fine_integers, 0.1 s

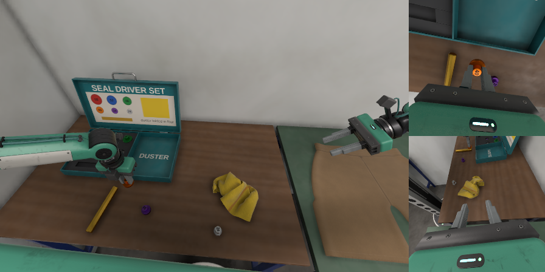R 516 -353 260, -8 82 -57, 100 9 0, 40. L 430 324 89, -1 0 -100, 1 -100 0, 19. Base. Head 5 47. Camera 133 7 682, 68 6 -73, 9 -100 0
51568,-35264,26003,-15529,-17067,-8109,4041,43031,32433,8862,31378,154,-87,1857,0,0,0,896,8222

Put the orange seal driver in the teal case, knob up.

51574,-35257,25991,-15527,-17065,-8106,4041,45724,37035,8849,31428,161,-45,37,-11,13,2,915,8226
